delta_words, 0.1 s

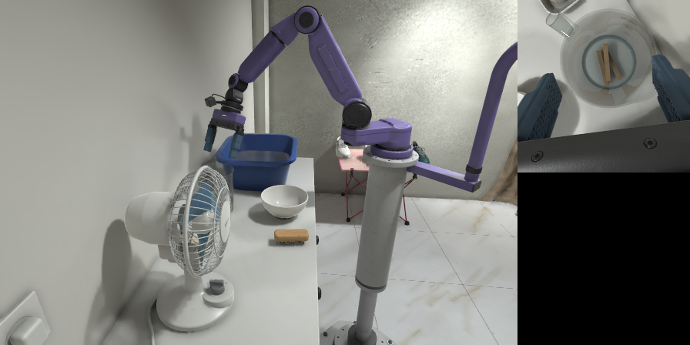R -127 352 962, -28 89 -36, -84 -4 54, 88. Camera 557, -1 41 91, 100 2 0

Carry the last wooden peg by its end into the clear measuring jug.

R right 14 up 15 away 11 tipnear 7 cw 4 tipleft 5 open 6
